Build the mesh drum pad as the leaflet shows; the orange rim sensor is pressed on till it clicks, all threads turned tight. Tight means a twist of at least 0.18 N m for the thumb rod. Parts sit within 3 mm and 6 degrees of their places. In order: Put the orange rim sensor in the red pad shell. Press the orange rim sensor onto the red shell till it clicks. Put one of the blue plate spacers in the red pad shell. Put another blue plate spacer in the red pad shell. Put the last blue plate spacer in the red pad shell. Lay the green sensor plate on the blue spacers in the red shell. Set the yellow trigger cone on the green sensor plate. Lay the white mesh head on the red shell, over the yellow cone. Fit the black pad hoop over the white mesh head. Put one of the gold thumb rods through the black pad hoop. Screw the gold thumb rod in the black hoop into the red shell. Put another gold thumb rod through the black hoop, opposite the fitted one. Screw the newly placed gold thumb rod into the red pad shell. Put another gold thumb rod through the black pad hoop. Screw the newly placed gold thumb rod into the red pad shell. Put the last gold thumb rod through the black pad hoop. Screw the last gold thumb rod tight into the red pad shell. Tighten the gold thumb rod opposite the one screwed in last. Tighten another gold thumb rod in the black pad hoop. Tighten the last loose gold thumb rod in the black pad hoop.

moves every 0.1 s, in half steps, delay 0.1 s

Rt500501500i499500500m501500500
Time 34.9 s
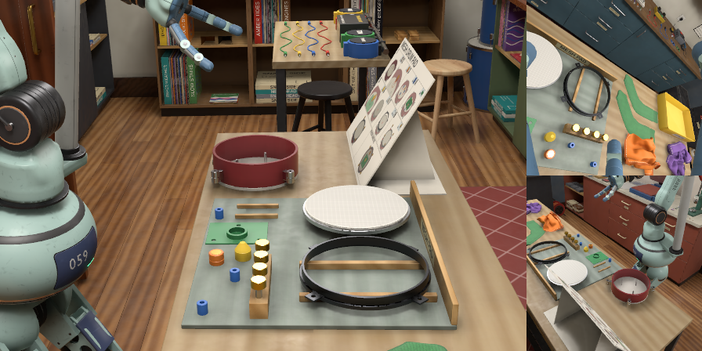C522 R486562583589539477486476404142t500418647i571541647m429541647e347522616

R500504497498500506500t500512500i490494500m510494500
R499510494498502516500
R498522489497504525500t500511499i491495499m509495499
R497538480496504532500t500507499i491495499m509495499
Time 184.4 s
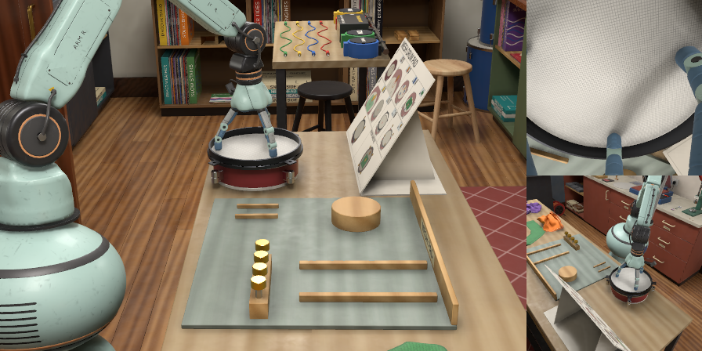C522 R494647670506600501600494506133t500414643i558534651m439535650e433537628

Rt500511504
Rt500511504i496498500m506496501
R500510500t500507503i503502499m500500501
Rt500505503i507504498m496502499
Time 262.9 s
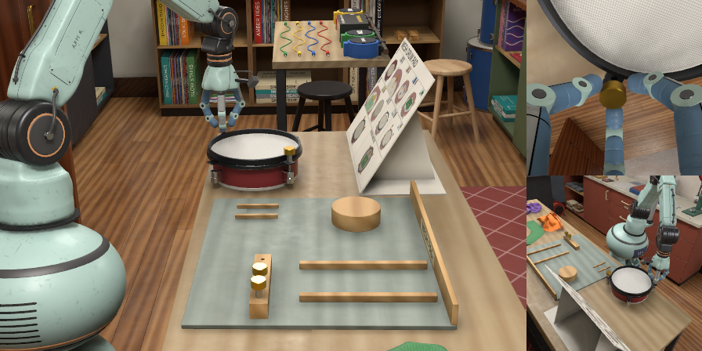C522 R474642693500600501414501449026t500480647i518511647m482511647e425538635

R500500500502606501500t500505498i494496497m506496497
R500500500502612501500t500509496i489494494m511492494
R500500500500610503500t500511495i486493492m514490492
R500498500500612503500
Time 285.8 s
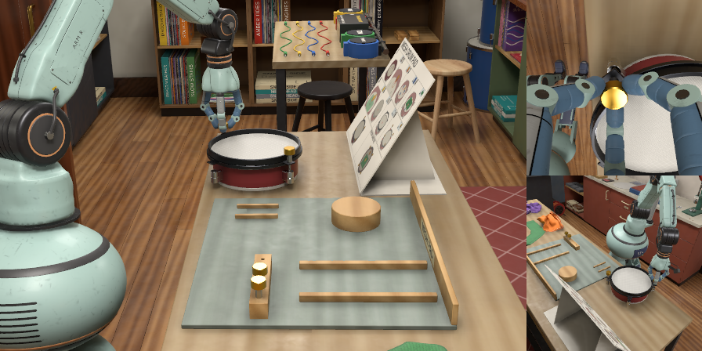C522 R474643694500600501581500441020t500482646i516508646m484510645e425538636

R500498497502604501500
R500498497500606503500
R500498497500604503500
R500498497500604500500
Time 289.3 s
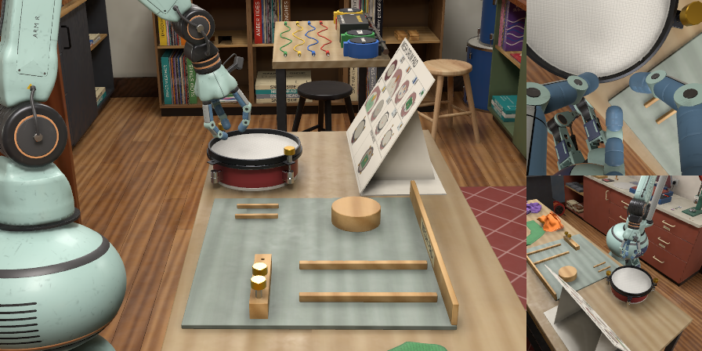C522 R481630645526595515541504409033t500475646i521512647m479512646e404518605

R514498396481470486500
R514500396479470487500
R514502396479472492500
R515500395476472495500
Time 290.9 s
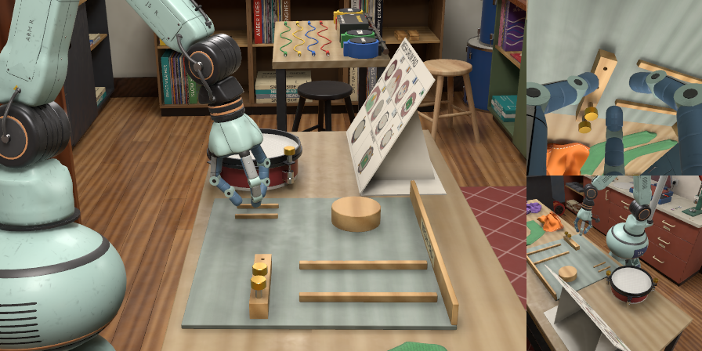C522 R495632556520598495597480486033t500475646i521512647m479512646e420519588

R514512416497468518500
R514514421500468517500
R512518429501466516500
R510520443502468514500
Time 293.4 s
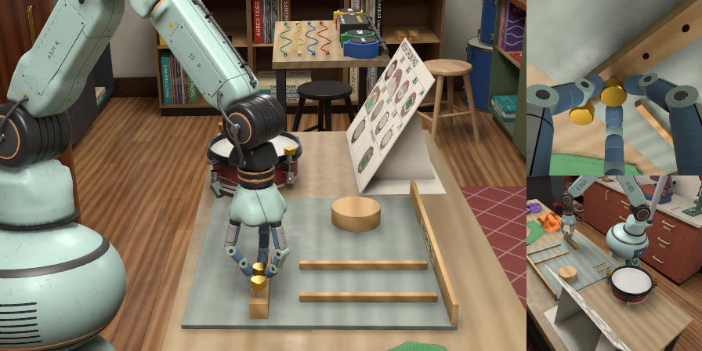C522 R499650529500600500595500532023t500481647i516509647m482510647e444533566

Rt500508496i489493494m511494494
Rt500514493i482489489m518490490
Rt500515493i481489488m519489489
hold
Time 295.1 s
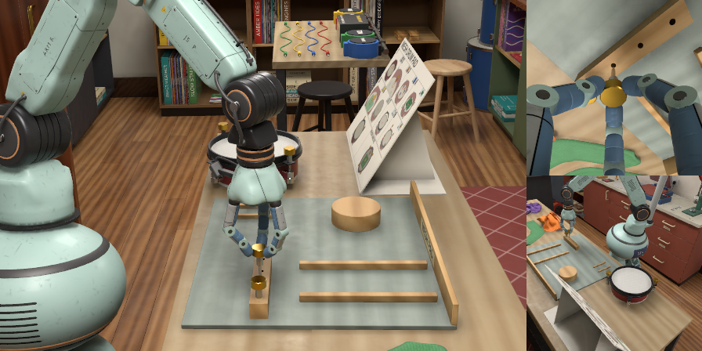C522 R499640529500600500595500532019t500482646i515508646m484509646e439529569

R500472500t500514493
R500486500
hold
hold
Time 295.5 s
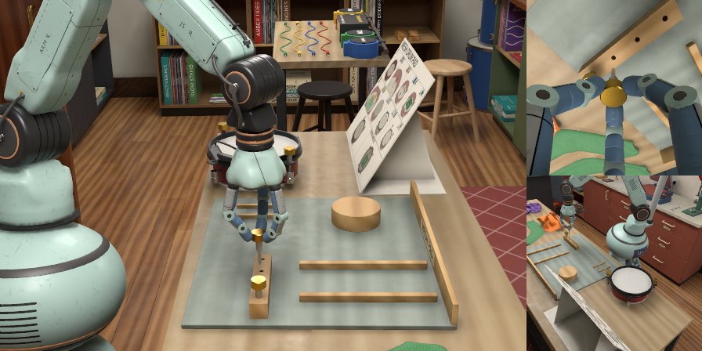C522 R498634529500600500595500532019t500482646i515508646m484509646e437528570

R501490506497492498500
R502480514495482494500
R503474527493474490500
R503474537491468488500
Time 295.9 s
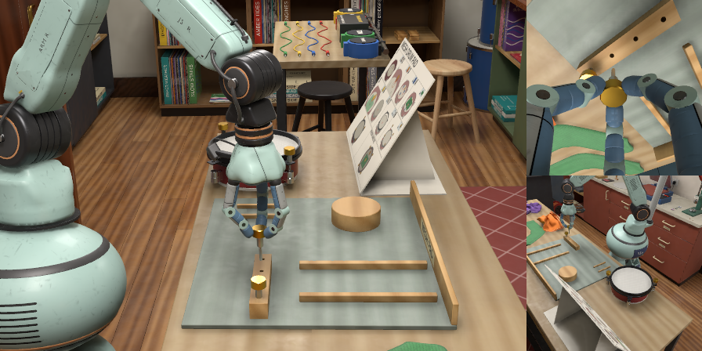C522 R499632530502600498592499538019t500482646i515508646m484510646e435526572

R502476544489466485500
R503480550489468485500
R504480555489468485500
R506484556487468483500t500512495i484491491m515490492
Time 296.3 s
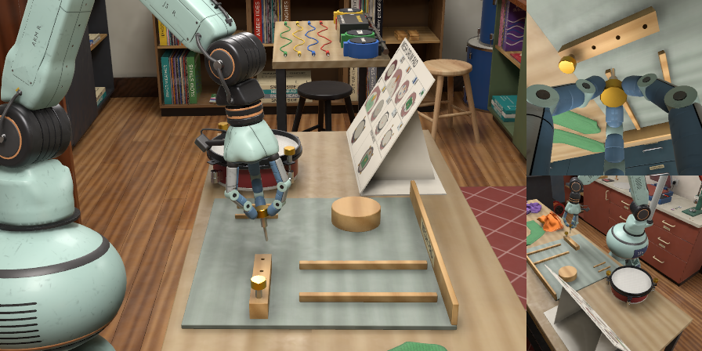C522 R500627539514599493580493559019t500482646i515508646m484510646e426522581

R506486559487468483500t500509496i487492493m512492494
R505488564487468483500
R506488566490468483500i487493493
R506490566490468483500t500511495i486492492m513492493
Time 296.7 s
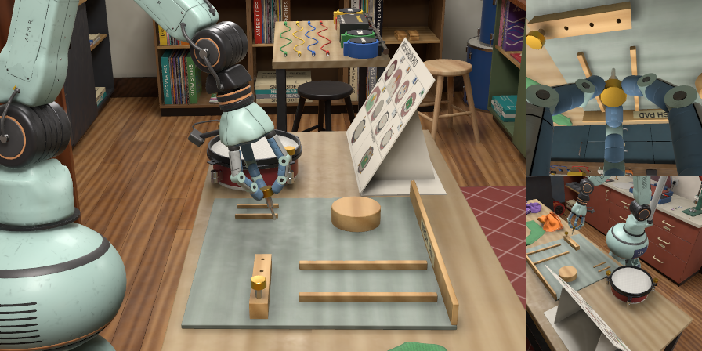C522 R501624552529595489562491578020t500481646i515508646m484509646e417519589

R506492569489468485500t500512495i485492492m514491492
R507492572489468485500t500510495i487493493m512492493
R507492575489468485500t500511495i486492492m513492493
R507494575489468485500t500512494i484491491m515491491
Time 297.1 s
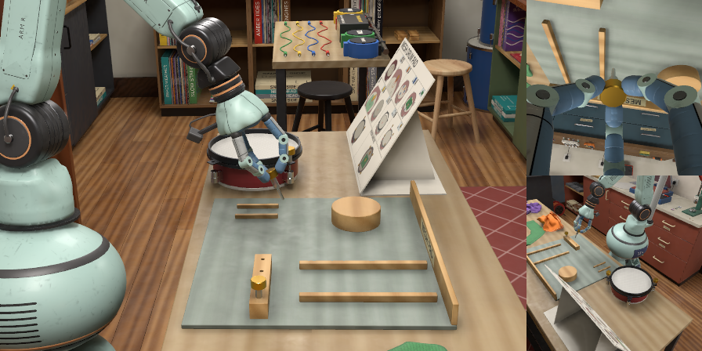C522 R503622567543590490540491591020t500481646i515508646m484509646e408517595

R509494576491466486500t500511495i486492492m513492493
R511494580492466487500t500512494i484492491m515491491
R511496583491466488500t500514493i482491489m516490490
R510498587490464490500t500515493i481490489m517489490
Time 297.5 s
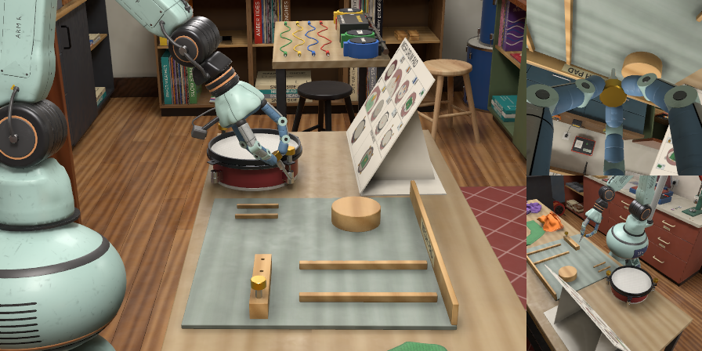C522 R505621584554584495516495599020t500482646i515508646m484509646e403517598

R509496589492464491500
R510496587492464494500
R512496591491462496500
R514498592490464497500
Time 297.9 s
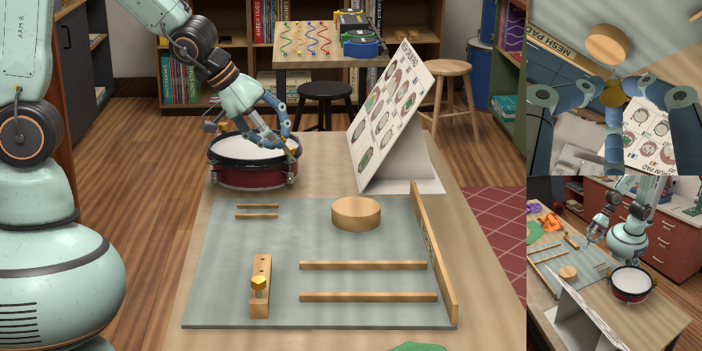C522 R507621603560580505489502599019t500482646i515508646m484509646e402517599

R513498594490464500500
R513498594490464500500
R514498592489462502500
R514500592488462506500
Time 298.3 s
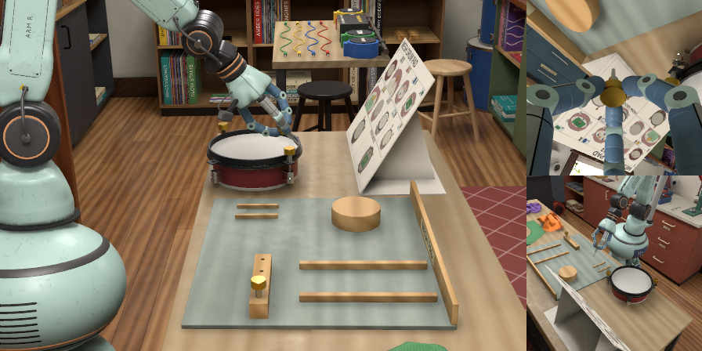C522 R510621622558580514463511592019t500482646i515508646m484509646e406518602

R512500588487464508500
R510502587486466509500
R511504583486466509500
R512504578487468511500
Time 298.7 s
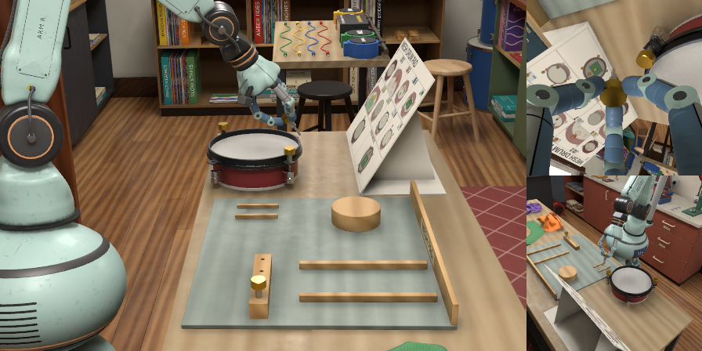C522 R512621642549585519439517578019t500482646i515508646m484509646e413520606

R512504575486468512500
R513506574483468513500
R511506573483468513500
R511508570485468514500
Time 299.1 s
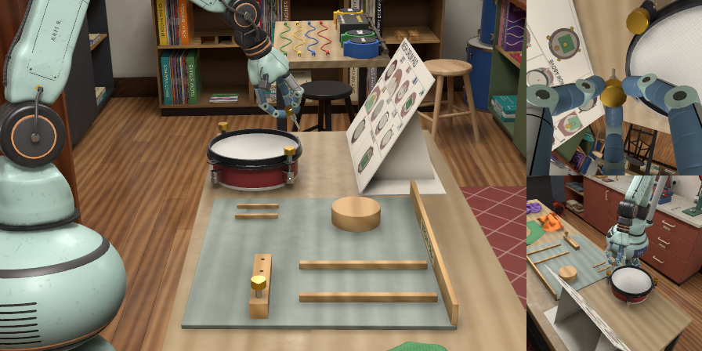C522 R514622658537591519421520558019t500482646i515508646m484509646e422525613

R510508564485468514500
R509508562485468514500
R509510562484468515500
R510512557484470515500
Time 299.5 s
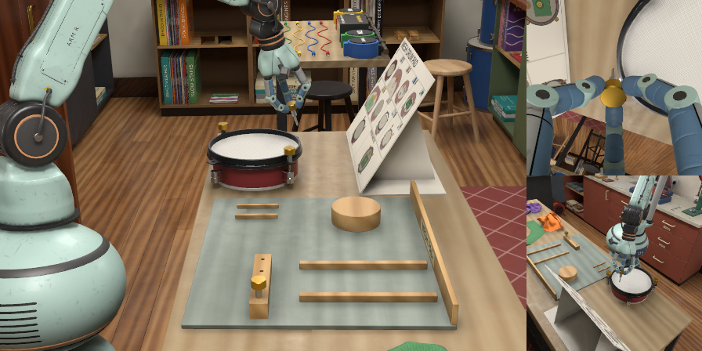C522 R515624672523596514408517535019t500482646i515508646m484509646e432533621

R510514554487470515500
R509514549488468513500
R507518545488466513500
R506520536488468513500
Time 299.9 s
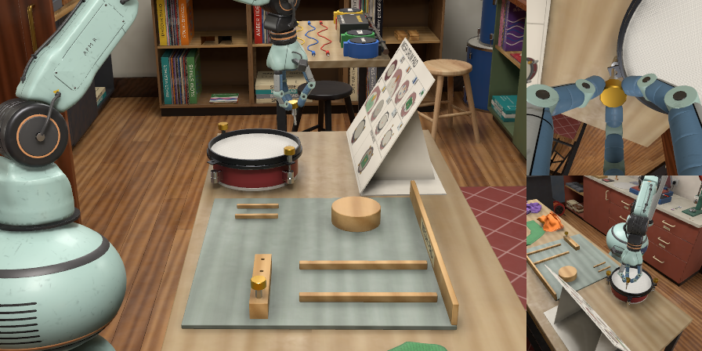C522 R517626684509599506401509511019t500482646i515508646m484509646e442546630

R505518526490474510500
R503514517495482506500
R500506507498490503500
hold
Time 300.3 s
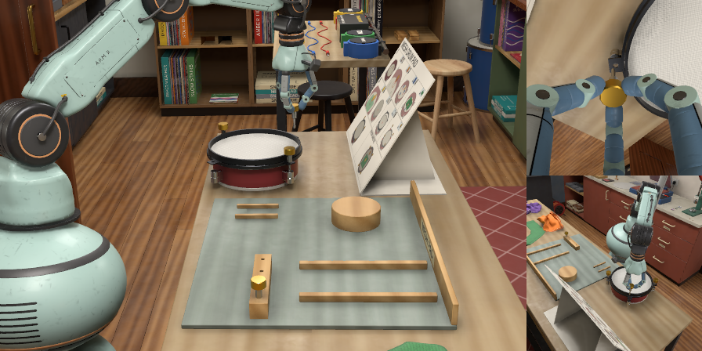C522 R517630690501600500400501491019t500482646i515508646m484509646e449557636

hold
R501500498
hold
hold
R498508499501500498500
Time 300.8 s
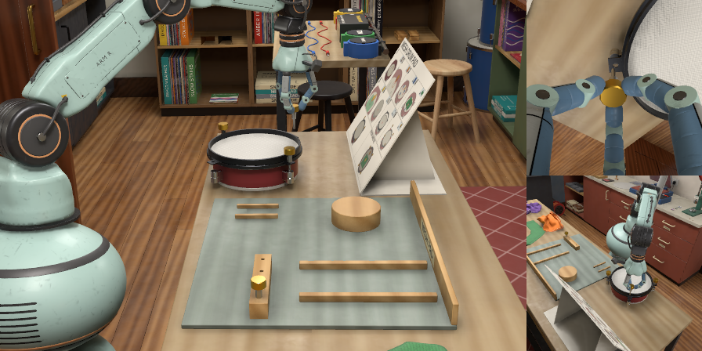C522 R517630690501600500401501490019t500482646i515508646m484509646e450558637

R496516499
R494518498
R496520499
R498518499
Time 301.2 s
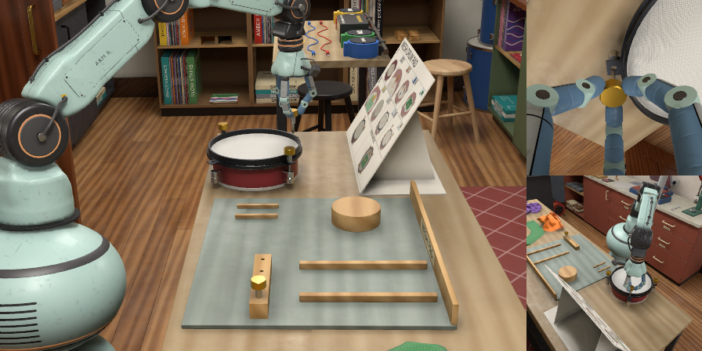C522 R517634689501600500401501490019t500482646i515508646m484509646e449557637

R500516500
R500512500
R500518500t500513494i484490490m516491491
R502524501502500501500t500514493i482489489m518490490
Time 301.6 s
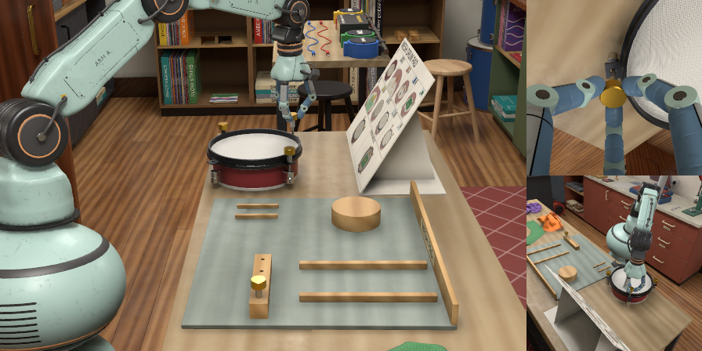C522 R516636689502600500401502490019t500482646i514508646m484509646e449557637

R502528501
R503530500i482490490
R501532498
hold
hold
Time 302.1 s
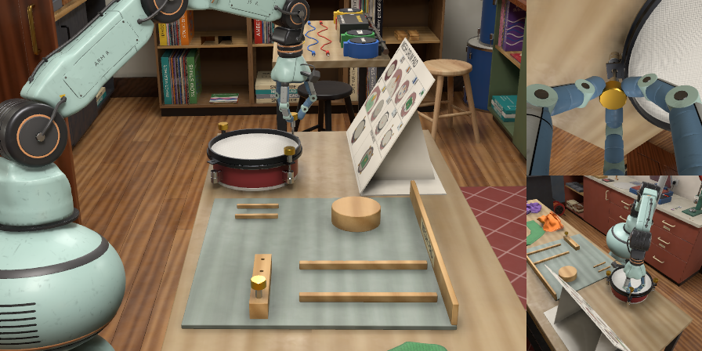C522 R517636690502600502401502490019t500482645i514508645m484509645e449557637

hold
R502518501
R502508501
R502500501
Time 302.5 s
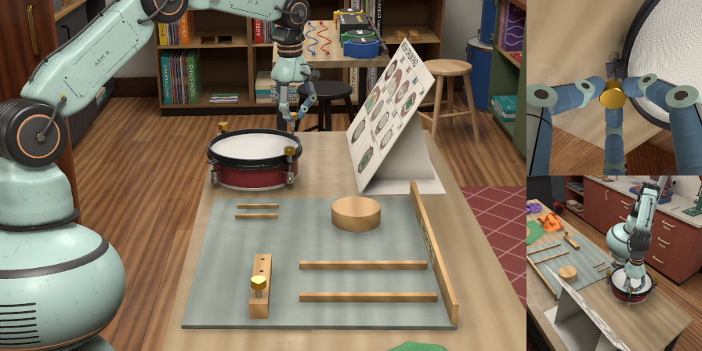C522 R517636690502600501401502490019t500482645i514508645m484509645e449557637

R500494500
R499492502
R499492502
Rt500510496i487493493m512493494
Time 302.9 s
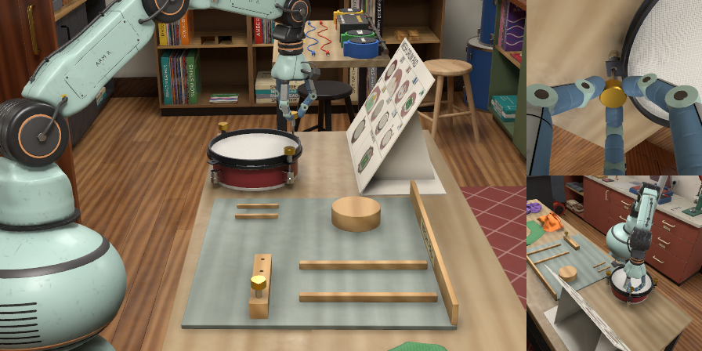C522 R517635690501600501401501490019t500482646i515508646m484509646e449557637

hold
hold
R500502500
R498506499
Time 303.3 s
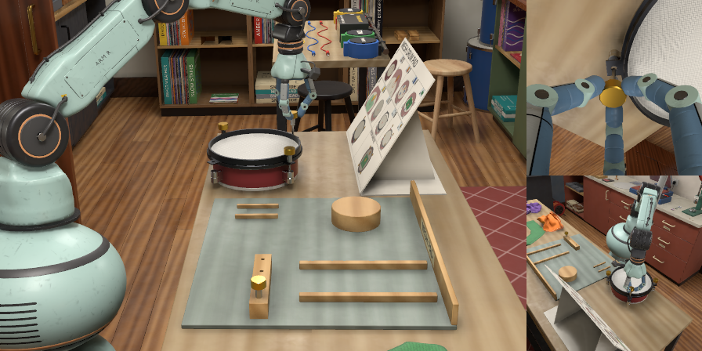C522 R517635690501600501401501490020t500481646i515508646m484509646e449557637

R498510499
R500510500
R500512500
R500514500
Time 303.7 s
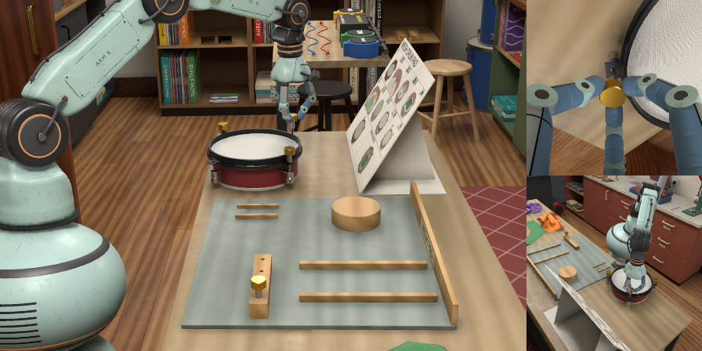C522 R516637690501600501401501490020t500481646i515508646m484509646e449557637

R500516500
R500516500
R502512501
R502508501
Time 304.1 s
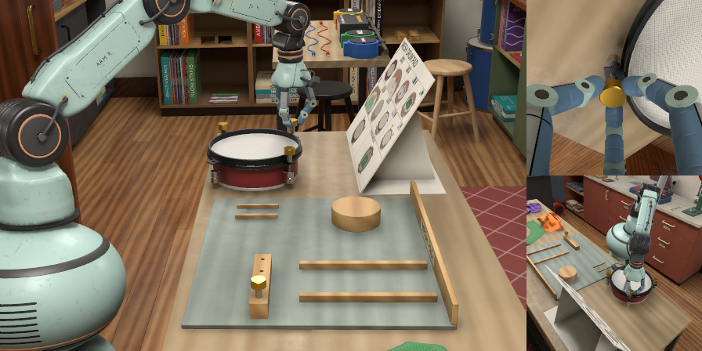C522 R516640690501600501401501490020t500481646i515508646m484509646e450558637

hold
hold
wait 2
R498502499
R498504499
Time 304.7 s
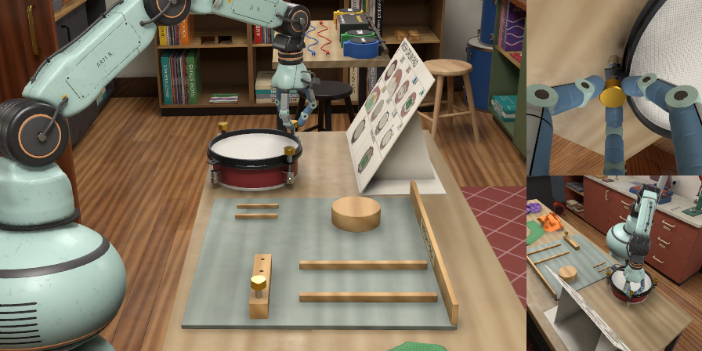C522 R517641690501600501401501490020t500481646i515508646m484509646e450559637

R500504500
R498498499t500512495i486493493m513492493
Rt500513494i485493492m514492492
hold
Rm514492493
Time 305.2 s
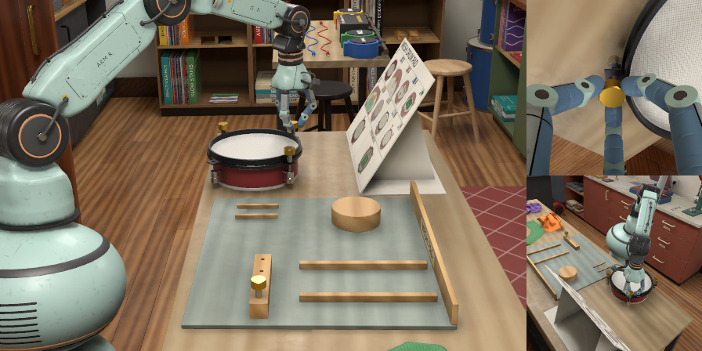C522 R517641690501600501401501490020t500481646i514508646m484509646e450559637

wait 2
R498498499502544501500t500514494i484492492m515492492
R498498499502586501500t500515493i483492491m516491491
R498498499500602503500t500514494m516491492
R498498499500608503500t500513494i484492491m515491492
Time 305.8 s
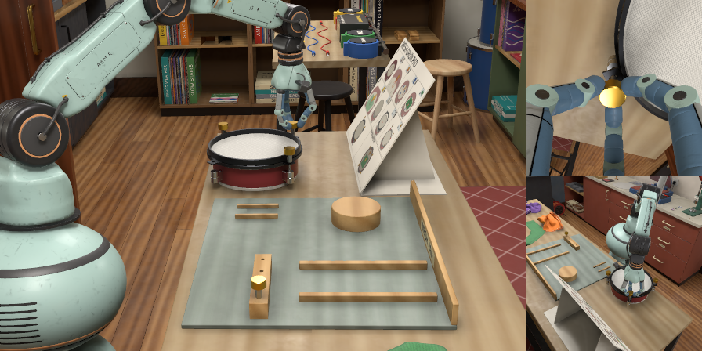C522 R517641690501600501404501529019t500481646i514508646m484509646e450559637

R500498497502606501500
R500498497502606501500i485492492
R500498497502608504500
R500500497502608504500
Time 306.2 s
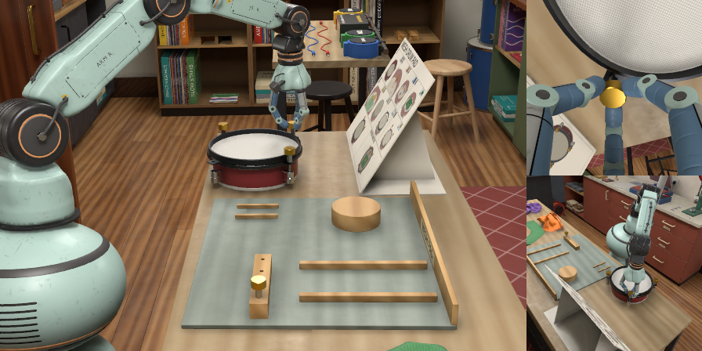C522 R516641690501600501454499589020t500482646i514509646m483509646e450559637

R500500497500604503500
R500498497500606503500t500511495i486491491m515491492
R500498497500608503500
R500498497502606501500
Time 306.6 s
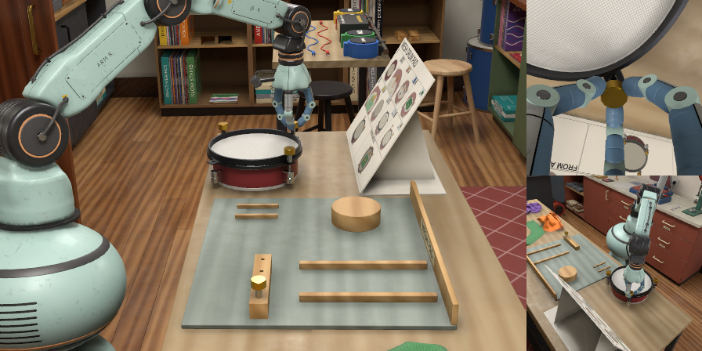C522 R517641690500600502530498596020t500483646i514509646m484510646e450559637

R500498497502606501500
R500498497500606503500
R500498497500608503500
R498498496500608503500t500510495i484491491m513488492
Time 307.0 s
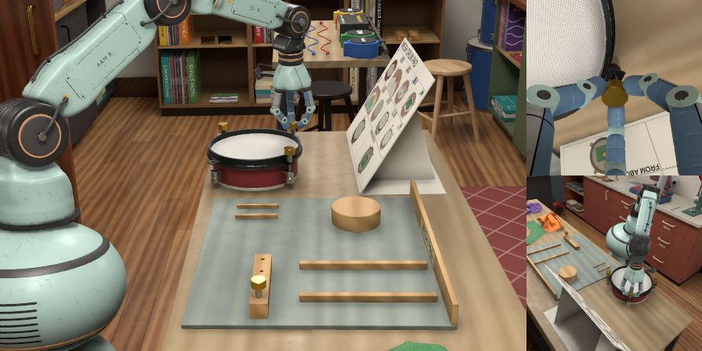C522 R517641690501600501588499547020t500483646i516509646m485511646e450559637

R498498496500608503500
R498498496502606501500
R498498496502606501500i482492491m511488493
R498498496500608503500
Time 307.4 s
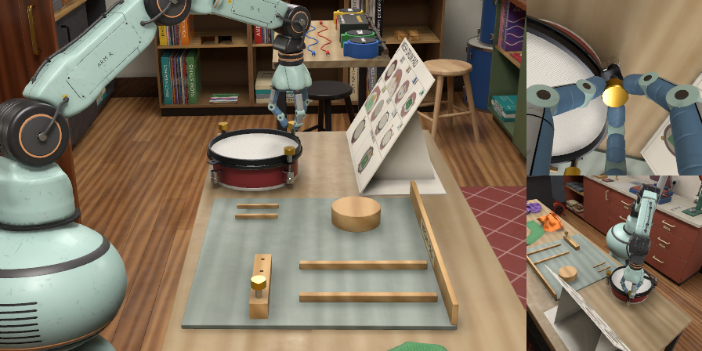C522 R517641690501600502596499470020t500483646i517508646m486511646e450559637

R498498496500608503500
R498498496500608503500
R497498498502606501500
R497498498502604501500i481494491m510489494
